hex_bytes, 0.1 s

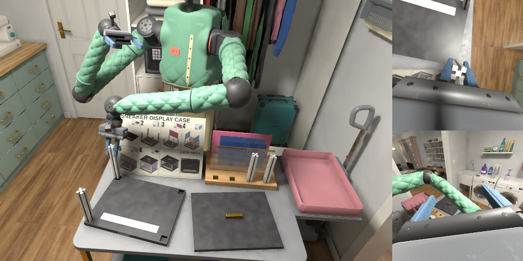R -265 364 1062, 58 7 -81, -79 -20 -58, 110. L -327 764 845, -10 92 -38, -97 0 23, 24. Base. Camera 1767, 3 59 80, 100 -5 0

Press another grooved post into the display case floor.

8008008008008008000008017FA808800800800FFF800800800
